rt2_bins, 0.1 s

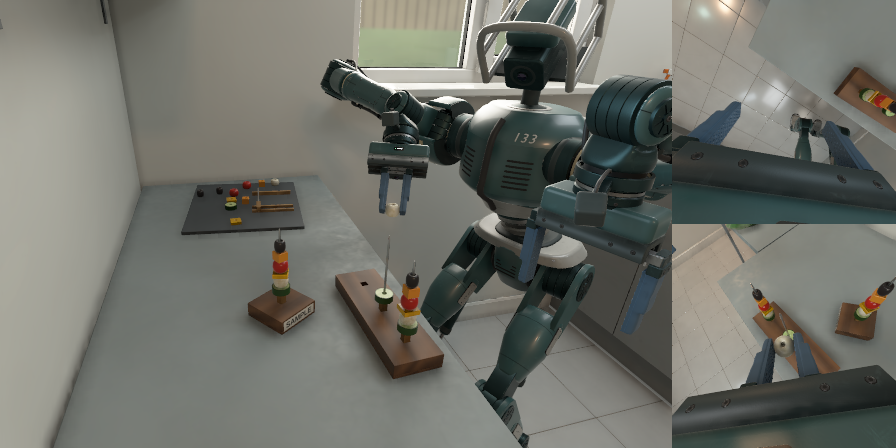R 471 33 209, 52 48 -71, 68 -74 0, 26. L 512 381 232, 0 0 -100, 0 -100 0, 110. Base. Camera 989 547 508, -55 -72 -42, -80 59 3

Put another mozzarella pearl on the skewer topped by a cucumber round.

0 130 131 128 128 128 128 199 128 128 128 128 128 128 0 128 128 128
